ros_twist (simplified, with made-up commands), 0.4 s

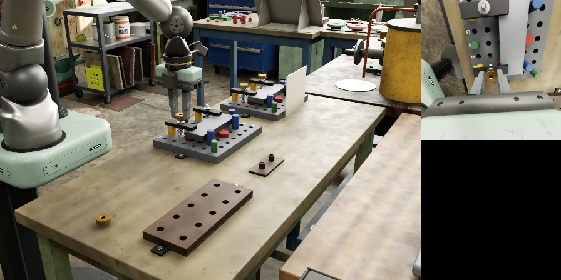R 395 185 84, 0 0 -100, 100 -1 0, 26. Base. Camera 1055 -666 483, -51 76 -40, 83 55 -2

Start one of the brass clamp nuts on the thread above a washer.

twist: {linear: {x: 0.002, y: 0.000, z: -0.001}, angular: {x: 0.00, y: 0.00, z: -2.08}}
gripper: {position: 0.000}
cmd_vel: {linear: {x: 0.000, y: 0.000}, angular: {z: 0.000}}
